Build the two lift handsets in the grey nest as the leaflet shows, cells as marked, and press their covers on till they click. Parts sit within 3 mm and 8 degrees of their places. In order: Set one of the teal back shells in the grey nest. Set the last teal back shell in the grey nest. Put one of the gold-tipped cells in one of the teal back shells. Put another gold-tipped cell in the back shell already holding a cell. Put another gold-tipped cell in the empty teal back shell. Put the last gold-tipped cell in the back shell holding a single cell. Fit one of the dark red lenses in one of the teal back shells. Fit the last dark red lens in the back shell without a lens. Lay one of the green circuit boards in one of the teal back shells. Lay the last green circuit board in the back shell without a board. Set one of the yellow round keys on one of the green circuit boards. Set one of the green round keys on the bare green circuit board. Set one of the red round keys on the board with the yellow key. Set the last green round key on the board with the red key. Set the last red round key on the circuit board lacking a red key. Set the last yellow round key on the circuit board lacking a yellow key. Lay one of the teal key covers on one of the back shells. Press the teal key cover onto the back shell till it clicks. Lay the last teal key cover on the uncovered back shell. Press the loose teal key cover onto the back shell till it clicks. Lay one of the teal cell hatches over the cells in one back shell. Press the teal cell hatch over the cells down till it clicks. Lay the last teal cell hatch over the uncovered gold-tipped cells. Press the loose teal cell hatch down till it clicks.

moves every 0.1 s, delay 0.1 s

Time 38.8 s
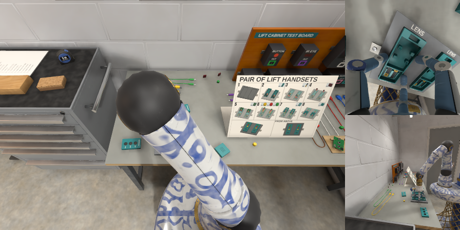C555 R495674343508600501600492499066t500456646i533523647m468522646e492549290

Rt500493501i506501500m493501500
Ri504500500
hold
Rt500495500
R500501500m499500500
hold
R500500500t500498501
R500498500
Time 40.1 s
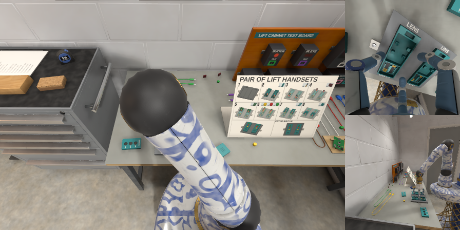C555 R499669343508600501600492498073t500452646i537521644m463521645e496546288

R554496497500504501500t500507496i499500500m501500500
R556499496500505500500t500505499i495497498m505497498
R556500495500505500500t500500499i499500498m501500498
R556500494500505500500t500501499i499500500m501500500
R556500493500506500500t500502499i497498499m503498499
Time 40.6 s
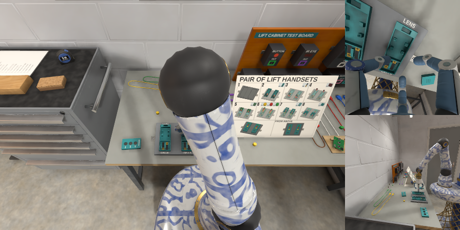C555 R527667341506600500599494490053t500464640i529517638m471517638e510540292

R555500491500506500500t500500498i501500500m499500500
R555500490500506500500t500501499i498499499m502499499
R555500489500507501500t500499499i503502500m498502500
R555500489500507501500t500499499i502501500
R555500488500507500500m498501500
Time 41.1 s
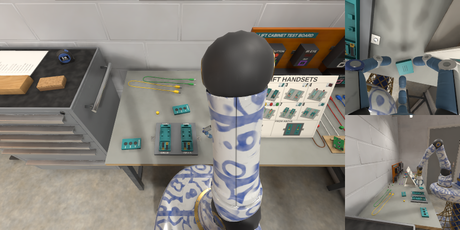C555 R557667336504600500598496479052t500465638i529517637m471517637e525539297

R555500488500507500500
R555500488500507500500
R555500489501507501500
R554500489500507501500
R554500489500507500500
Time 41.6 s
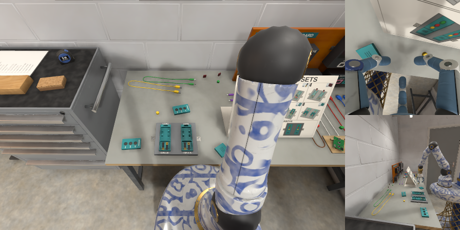C555 R586667329502600500594498467055t500464637i531518637m469518638e541541304

R554501488500506500500e529513515
R555501488500506500500
R555500489500506500500
R555500489500505500500
R554500488501505500500
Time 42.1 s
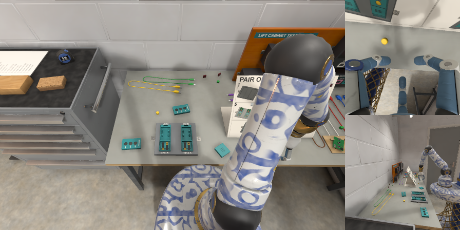C555 R616667322501600500590499456055t500464637i531518637m469518638e558548311

R551501489501504500500
R545501490500503500500
R535501493500502500500
R523502495
R513503497500501499500
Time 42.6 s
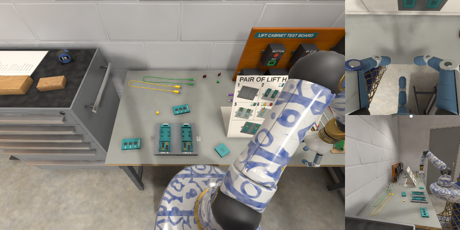C555 R640667317499600500587501450055t500464637i531518637m469518638e575557313

R505502499
hold
R500499500
hold
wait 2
B500497500
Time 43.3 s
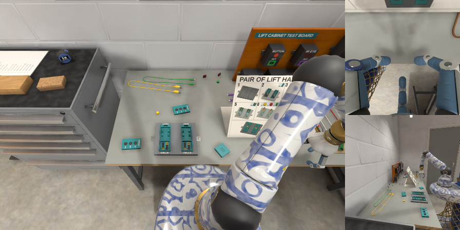C555 R644668316500600500586500450055t500464637i531518637m469518638e578559313

B501491500
B501483500
B502474500
B502467500
B503460500
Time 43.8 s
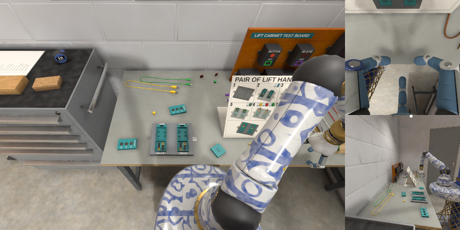C555 R644668316500600500586500450055t500464637i531518637m469518638e578559313

B503455500
B503450500
B503447499
B504445499
B504445500
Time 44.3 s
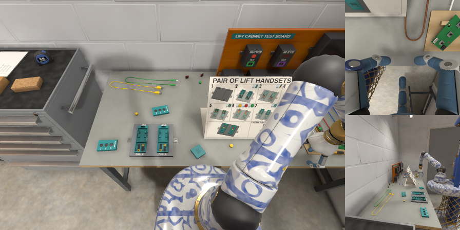C555 R644668316500600500586500450055t500464637i531518637m469518638e577559313

B504445500
B503447500
B503450500
B503456500
B503462500
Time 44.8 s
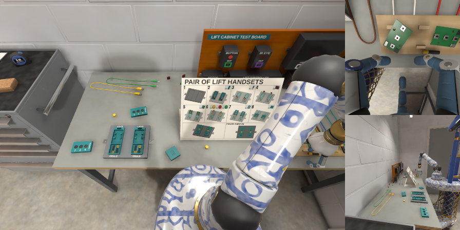C555 R644668316500600500586500450055t500464637i531518637m469518638e577559313

B502468500
B501475500
B501483500
B501492500
hold
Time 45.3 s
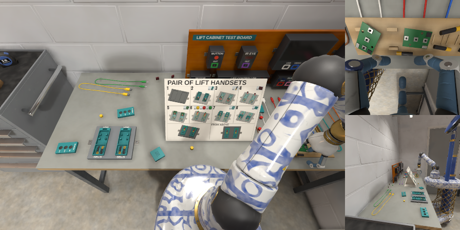C555 R644668316500600500586500450055t500464637i531518637m469518638e577559313

hold
hold
hold
R500504499500501500500
R500509497
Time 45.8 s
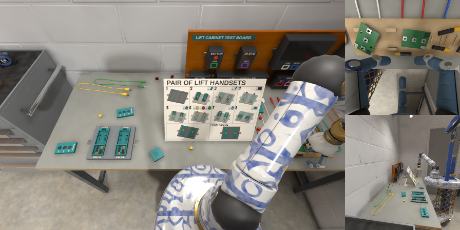C555 R644668316500600500586500450055t500464637i531518637m469518638e577559313

R500516496500503500500
R500519496500504500500
R500516497500503500500
R500511499t500502498i498499497m502499497
R500507500500501500500t500503499i498499500m502499500
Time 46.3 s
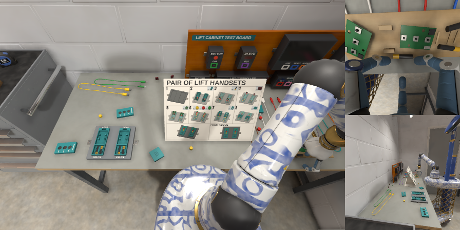C555 R644676314500600500584500446055t500464637i531518637m469518638e580562314

R500505500t500505499i495497499m505497499
R500502500t500501498i500501500m499500500
Rt500501500i498499498m502499498
Rt500501500i496497498m503498498
hold
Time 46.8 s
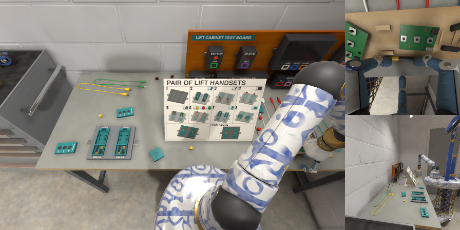C555 R644678314500600500583500445049t500467635i528517636m472516636e581564315

R500499500t500503499i496497498m503498498
R500494500t500503498m502499498
R499486500t500505496i497497496m503498496
R491475502500499500500i497496496
R481468505500497500500
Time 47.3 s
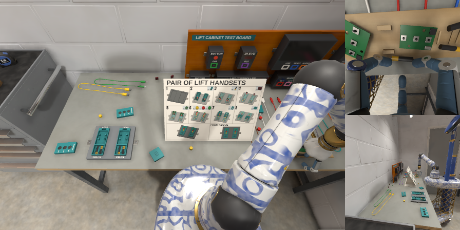C555 R644675314500600500583500445044t500468635i526517634m476514632e580562314

R469466508500495500500t500504498
R461467510500494500500
R456467512499493500500
R454469512499492501500
R454470512499491501500
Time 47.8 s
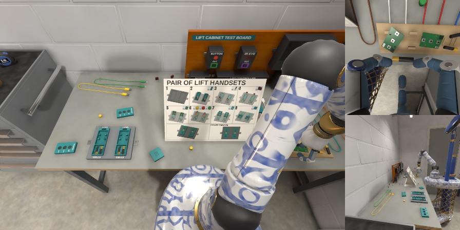C555 R627658319501600500588499452043t500468634i526517633m478513630e562547308

R454470512500491501500
R454469512500490501500
R454469512499489500500t500504498i497494498
R454469512499489500500
R454469513499489501500
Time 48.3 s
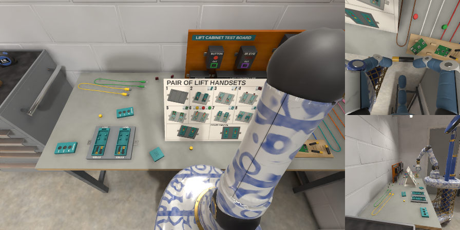C555 R603642325501600500595499469043t500468633i526517633m478513630e545534290

R454469512499488501500
R454470512500488501500
R454469512500488501500
R454469512500487500500
R454470513499487500500
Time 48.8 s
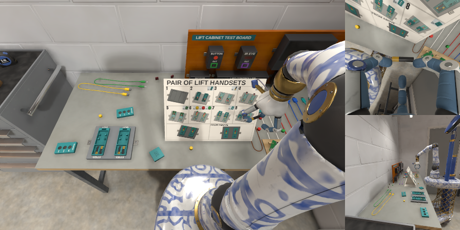C555 R579626332500600500599500489043t500468633i527517633m478513630e544530266

R454470512499487501500
R453470512500487501500
R453471512500486501500
R453479511499486501500
R452490509499486501500
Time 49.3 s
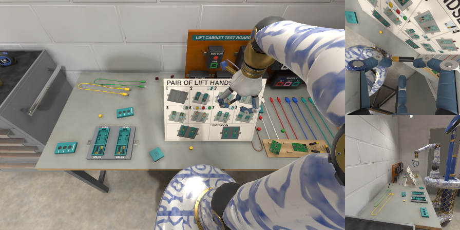C555 R554610338501600500599499514043t500468633i527517633m478513630e546530260

R452508502500486501500
R453522496500487501500
R454529493500487501500
R454530493500487501500
R454531492500487501500
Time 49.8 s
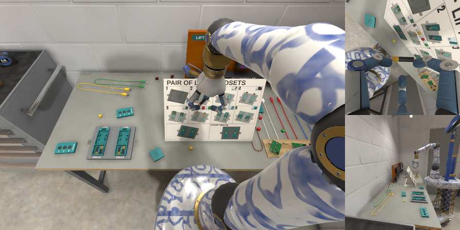C555 R529615339501600499592499538043t500468633i527517633m478513630e543529263

R454530492500487502500
R454531492500487502500
R454530492500488501500
R453530493500488501500
R454530493500488501500
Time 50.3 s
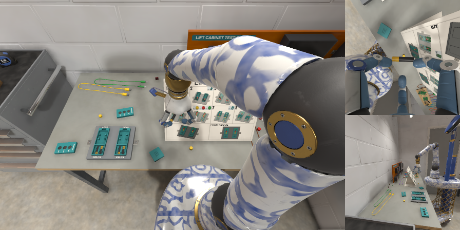C555 R504631335501600499581500559043t500468633i527517633m478513630e534530271

R454531493500489501500e466508517
R453530492500489501500
R453530492500490501500
R454530493500490502500
R454530493500491502500
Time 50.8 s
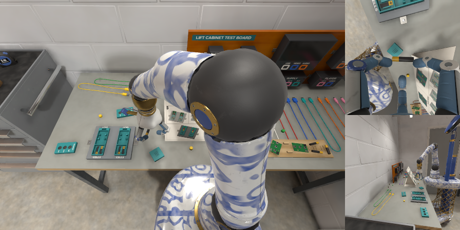C555 R479647332501600499567500574043t500468633i527517633m478513630e516535281

R454530494500491501500
R453530493500492501500
R456530493500493501500
R462527495500495501500
R469522496500496502500
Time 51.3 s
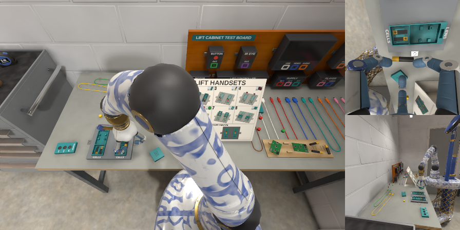C555 R455663328501600498555501584043t500468633i527517633m478513630e497545288

R481516498
R491512499501499501500
R497506500
hold
hold
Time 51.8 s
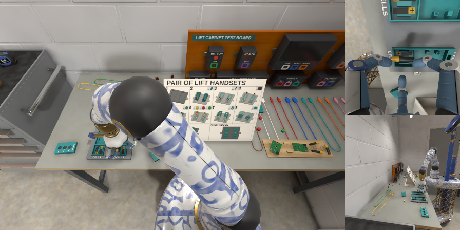C555 R445671327500600499551501586043t500468633i527517633m478513630e489552290

R500500500
hold
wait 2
R500500501499499500500
R500501502499497500500
R500503502500497500500
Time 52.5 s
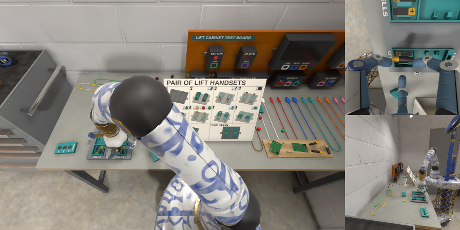C555 R445671327500600498550501586043t500468633i527517633m478513630e489552290

R500504501500498500500
R500504500
R500504500
R500504499
R500503500
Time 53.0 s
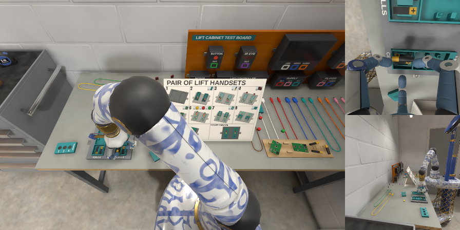C555 R445674327500600498548501588043t500468633i527517633m478513630e488553291

R500503500
R500503500
R500503500
R501503500
R501503500
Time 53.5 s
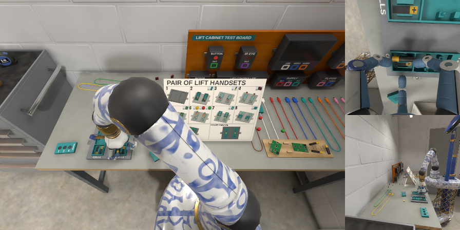C555 R445675328500600498548501588043t500468633i527517633m478513630e488554292

R500502499
R500500500
hold
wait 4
R500499499i498496499
Rt500501499i499498499
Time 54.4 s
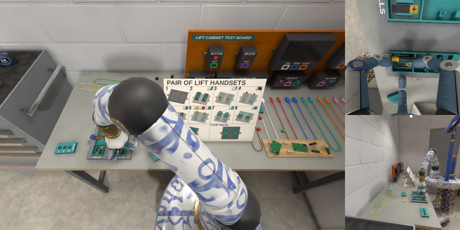C555 R445676328500600498548501588043t500468633i527517633m478513630e487554292

R500498500t500499500i500500501
R500497500t500498502i501501502m499501500
R500497500t500497503i502501503m498501500
R500496500t500498503i503501504m493504506
R501492501t500499502i503500502m493504506
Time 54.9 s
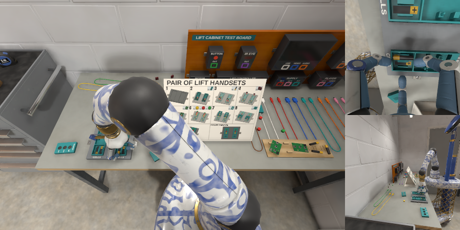C555 R445675327500600498548501588048t500465635i528518636m476513631e488554292

R504486501m494504505
R516480503
R529475505500501500500
R539472507
R545471508500501500500t500499500
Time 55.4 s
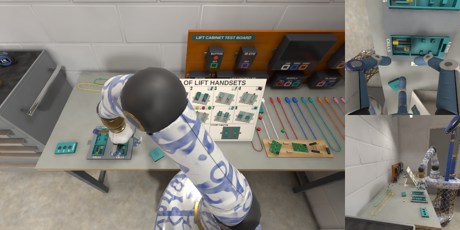C555 R454665329500600498549502587054t500465637i531518637m470518637e495548290

R547472508500501499500
R548472508500502499500
R548472508
R548472509500501499500
R548472509500502499500
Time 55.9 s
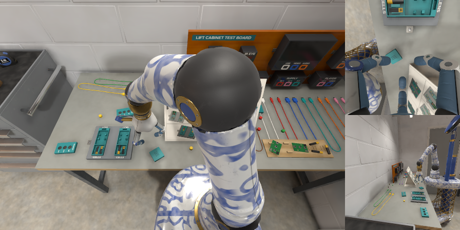C555 R479650333499600499551502586055t500464637i531518637m470518637e514536284

R548472508500502499500
R549471508500502499500
R548472509500502499500
R548472509500502499500
R548472509500502498500
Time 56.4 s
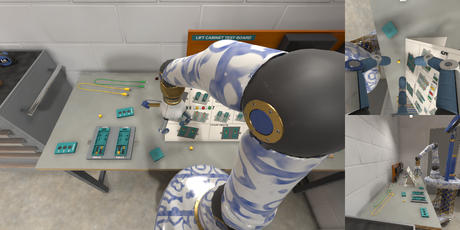C555 R504635337499600499554501584055t500464637i531518637m470518637e531531274

R548471509500502498500
R548472509500502499500
R548472508499503499500
R549471507499503499500
R548471506500502499500
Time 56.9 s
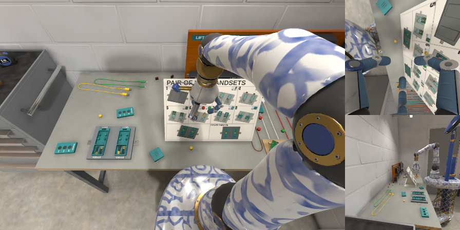C555 R530620340499600499557502582055t500464637i531518637m470518637e540529266

R549473504500502499500
R551478502500503499500
R553485501500503499500
R554497500500503499500
R553510500500503499500
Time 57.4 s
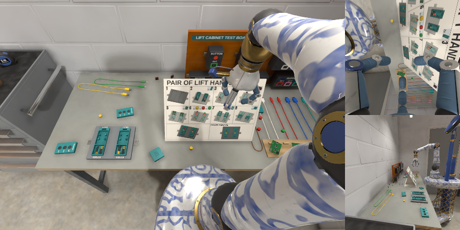C555 R557609341499600499561501579055t500464637i531518637m470518637e544529263

R552520500
R550525500500502499500
R550527500500503499500
R549528501500503499500e495507540
R549529500500502499500e498510544
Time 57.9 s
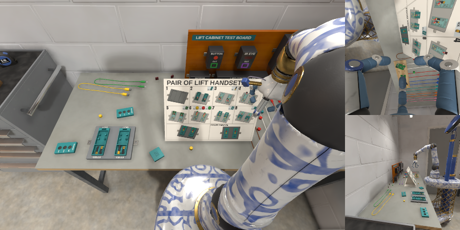C555 R584621340499600499565502576055t500464637i531518637m470518637e542530275

R548529500500502499500
R549529500501503499500
R549529500
R550529499501502499500
R549529500500502499500
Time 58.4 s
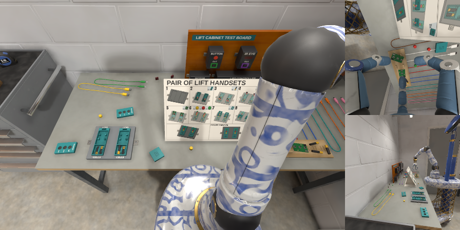C555 R610635340499600499567501574055t500464637i531518637m470518637e547538298

R549529500500502499500
R548529500501502499500
R549529500501502499500
R549529500501502499500
R549530500501502499500
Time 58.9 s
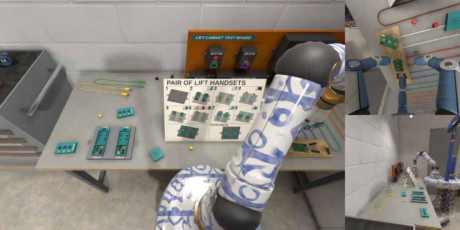C555 R636650339499600499570501571055t500464637i531518637m470518637e565552313

R549530500501502499500
R548529500e539539508
R546528500501501500500e538541504
R540525501501501499500
R532522501501502499500
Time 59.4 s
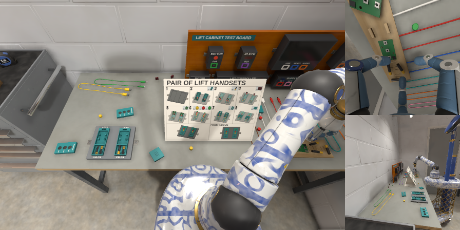C555 R658663338499600499572502570055t500464637i531518637m470518637e586572317

R521516501
R512512501
hold
R501502500
hold
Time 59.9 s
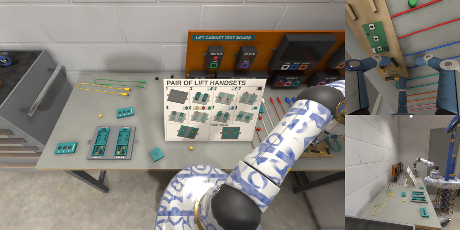C555 R669671339500600499573501569055t500464637i531518637m470518637e595583316

hold
hold
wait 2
R501502500
R502505499
R502510498
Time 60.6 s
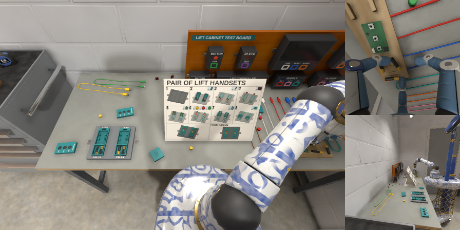C555 R669672339500600499573500569055t500464637i531518637m470518637e595583316

R501512499501499500500
R501511500
R500507500t500502498i498499497m502499497
R500505500t500503499i498499499m502499499
R500504500t500505499i495497499m505497499
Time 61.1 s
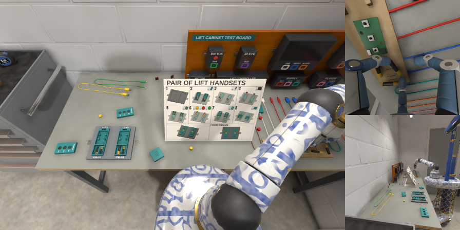C555 R670677338500600500572500569052t500465636i530517636m471517635e597585316

Rt500501499i500499500m500499500
Rt500501500i497498498m503498498
Rt500502500i497498498m504498498
hold
R500499500t500503498i497499498m503497498
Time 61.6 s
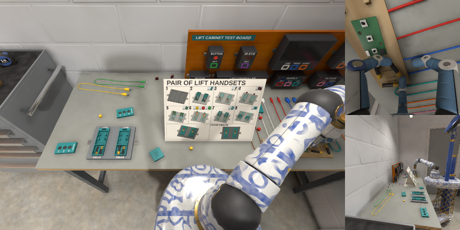C555 R670678338500600500572500569046t500467636i526515634m474516634e597586316

R500494500t500505496i497498497m504496497
R498486500
R490476500500499500500t500504497m504495497
R480469500500498500500i499500499m503494497
R467467501499497500500
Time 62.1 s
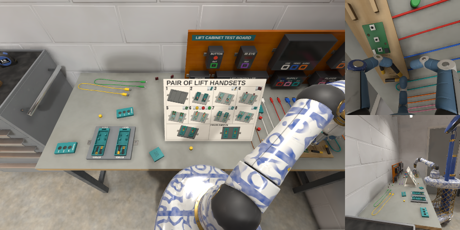C555 R667670338500600501571500570043t500468634i523513631m474518634e595582316

R457468501499496500500
R452470501499495500500e458460500
R451471500499494501500e459464497
R451472501499493501500
R451472501499493501500
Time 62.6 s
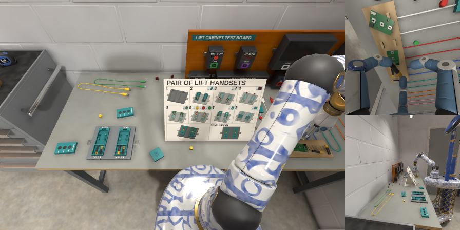C555 R644654339501600500565499576043t500468634i522513631m474517633e575560316

R451473501499493501500
R451472501499492501500
R451472501499492501500
R451472501499492500500
R451472501499491500500
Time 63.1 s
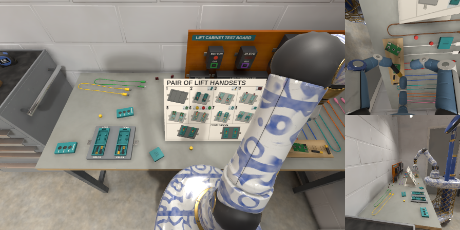C555 R618640339501600500554499584043t500468634i522513631m474517633e556543305

R451472501499491501500
R452472501499491501500m503493497
R452472501499491501500
R451472501499491501500
R451472501500490501500
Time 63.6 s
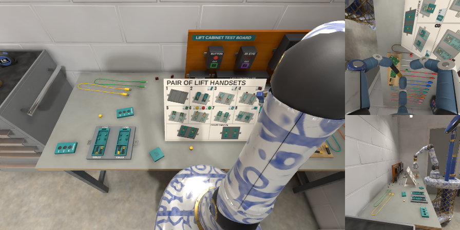C555 R592626340501600500540500592044t500468634i522513631m473517633e544533285

R451472501500490500500
R451472501499490500500
R450473501499490501500
R450476501499490501500
R448483501499489501500
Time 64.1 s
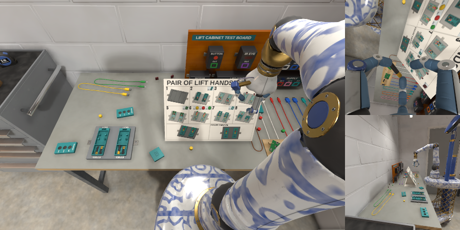C555 R566611341501600500523500597044t500467634i522513631m473517633e543530266

R446492501499489501500
R446505501500489501500
R448517500500489501500
R450524498500490501500
R451527496499490501500
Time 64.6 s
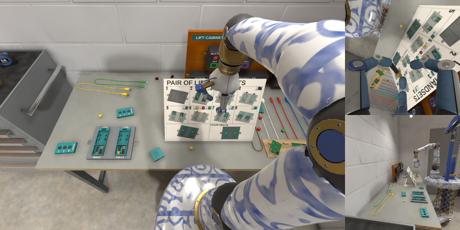C555 R539613341501600499503501600044t500467634i522513631m473517633e542529263

R452527494500490501500
R452527494500491501500
R452527493500491501500
R452528492500490501500
R452527492500491501500
